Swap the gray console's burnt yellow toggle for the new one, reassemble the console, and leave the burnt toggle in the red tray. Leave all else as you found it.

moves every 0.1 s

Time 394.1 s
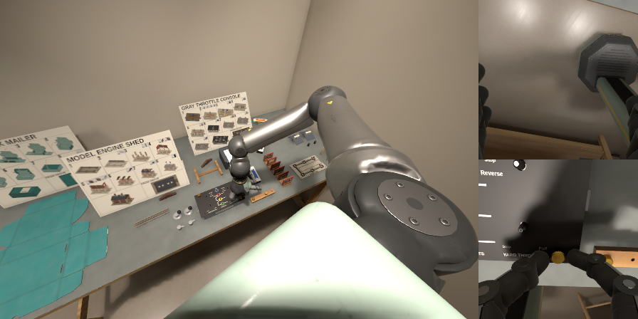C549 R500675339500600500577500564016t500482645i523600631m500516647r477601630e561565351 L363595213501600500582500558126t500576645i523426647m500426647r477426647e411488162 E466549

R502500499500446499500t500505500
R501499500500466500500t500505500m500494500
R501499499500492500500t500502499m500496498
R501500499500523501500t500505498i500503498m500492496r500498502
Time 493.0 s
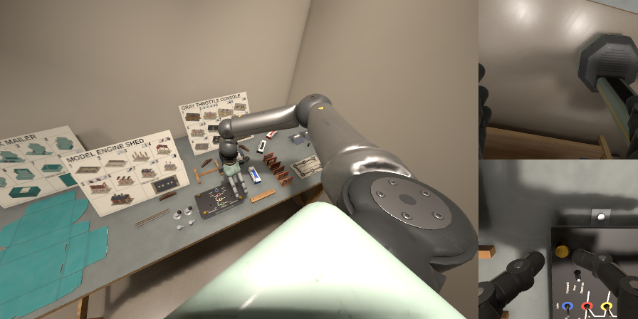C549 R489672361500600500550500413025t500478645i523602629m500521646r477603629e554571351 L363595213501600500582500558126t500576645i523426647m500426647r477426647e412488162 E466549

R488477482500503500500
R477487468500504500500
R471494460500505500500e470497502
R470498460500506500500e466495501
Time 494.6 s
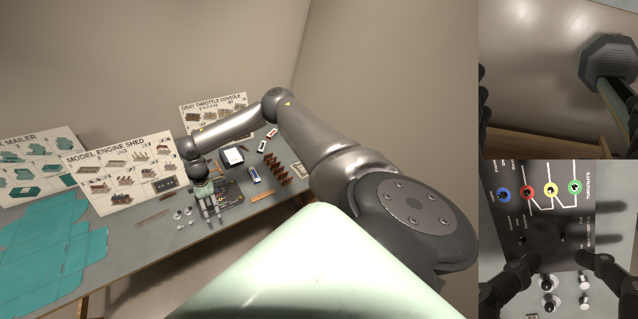C549 R462667328500600500542500409030t500475645i523603629m500523646r477603629e527565350 L363595213501600500582500558126t500576645i523426647m500426647r477426647e411488162 E466549

R463500463500497500500
R464501464e455500484
R470510470500498501500e459498483
R477519477e466506483
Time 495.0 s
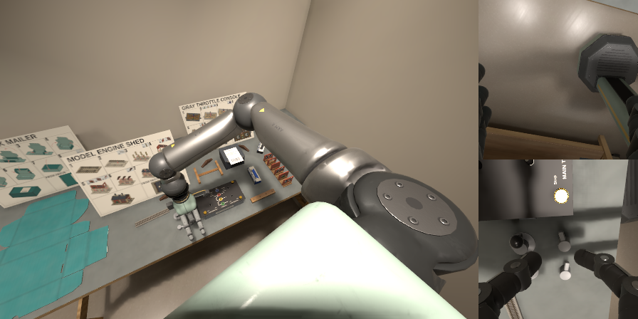C549 R447670314500600500545500410030t500475645i523603629m500523646r477603629e508566344 L363595213501600500582500558126t500576645i523426647m500426647r477426647e412488162 E466549

R488524486500499501500
R496523494
R501514499
hold
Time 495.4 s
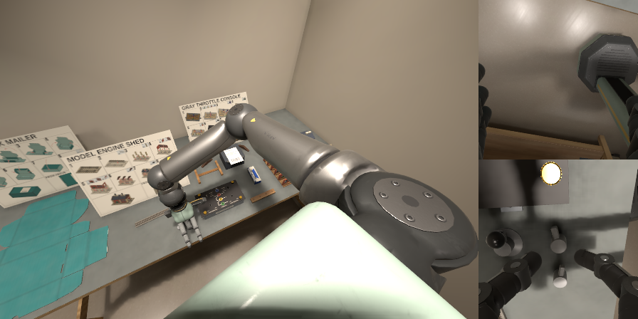C549 R445678312500600500545500411030t500475645i523603629m500523646r477603629e503572340 L363595213501600500582500558126t500576645i523426647m500426647r477426647e412488162 E466549

hold
R501499499
R501500499
R501506499
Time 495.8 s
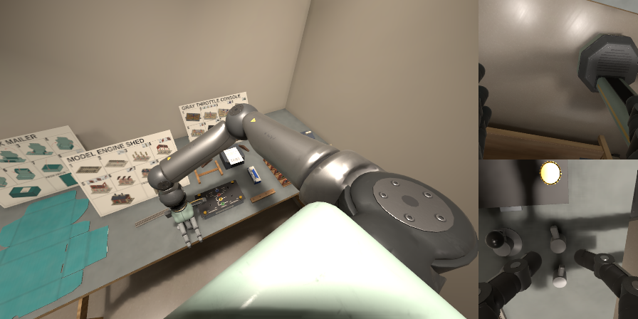C549 R445678312500600500545500411030t500475645i523603629m500523646r477603629e503572340 L363595213501600500582500558126t500576645i523426647m500426647r477426647e412488162 E466549

R502512499501499500500
R502514499
R502513499
R502508499
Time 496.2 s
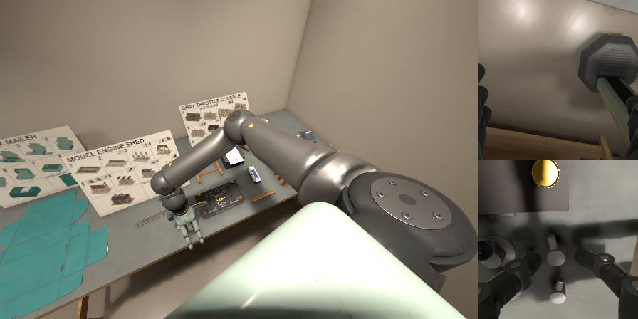C549 R445685311500600500546500411030t500475645i523603629m500523646r477603629e502575339 L363595213501600500582500558126t500576645i523426647m500426647r477426647e412488162 E466549

R501502500
hold
Rt500502500m500499500
Rt500505500m500496500
hold
Rt500505500m500496500
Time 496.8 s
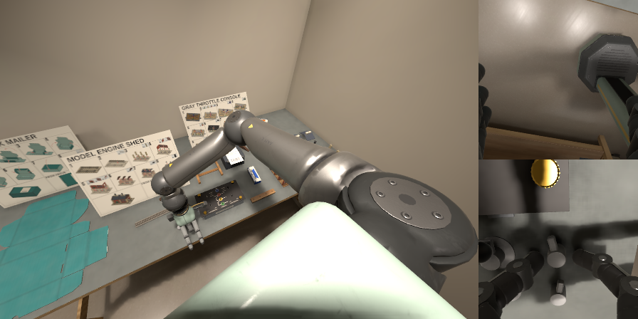C549 R445685311500600500546500411025t500478645i523603629m500520646r477603629e502576339 L363595213501600500582500558126t500576645i523426647m500426647r477426647e412488162 E466549

Rt500505500m500496500
Rt500505500m500496500
Rt500505500m500496500
Rt500505500m500496500
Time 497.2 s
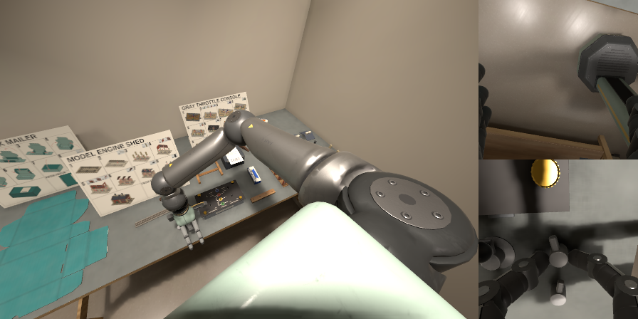C549 R445685311500600500546500411016t500483645i523603629m500517646r477603629e502576339 L363595213501600500582500558126t500576645i523426647m500426647r477426647e412488162 E466549

Rt500501500m500499500
Rt500504498i500499501m500492497r500498502
Rt500509496i500495504m500485494r500494505
Rt500512495i500492507m500481492
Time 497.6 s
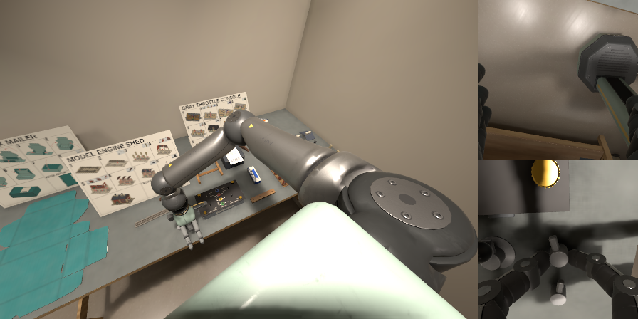C549 R445685311500600500546500411013t500484645i523602630m500515646r477601631e502576339 L363595213501600500582500558126t500576645i523426647m500426647r477426647e412488162 E466549

Rr500494505
Rt500512495i500494505m500482492r500494505
Ri500493505r500494505
Rr500493505
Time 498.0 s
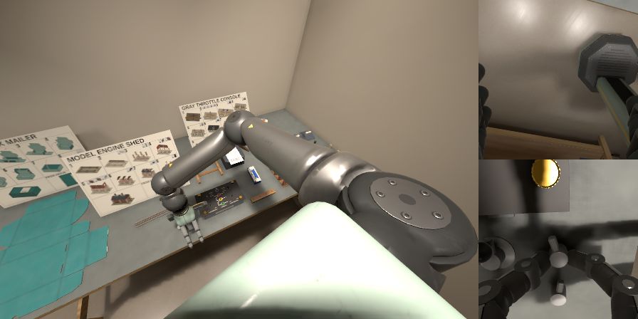C549 R445685311500600500546500411012t500485644i523595636m500514646r477595636e502576339 L363595213501600500582500558126t500576645i523426647m500426647r477426647e412488162 E466549

Ri500496503
R501497500i500496502
R501485500i500496502r500497502
R503471501
